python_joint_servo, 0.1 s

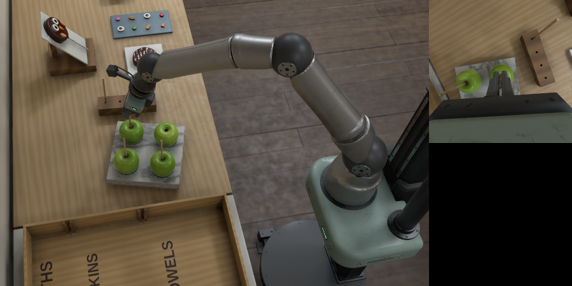R joints 29 36 3 84 1 39 -7, 636 -290 143, 35 -12 -93, -34 -94 0, 5. Torso joints 519. Camera 653 666 1389, -16 -54 -83, -98 21 6
arm.servo_j([0.510, 0.621, 0.061, 1.471, 0.015, 0.678, -0.129])
arm.gripper.move(0.005)
torso.move(0.519)

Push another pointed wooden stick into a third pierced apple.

arm.servo_j([0.510, 0.648, 0.061, 1.484, 0.016, 0.647, -0.131])
arm.gripper.move(0.000)
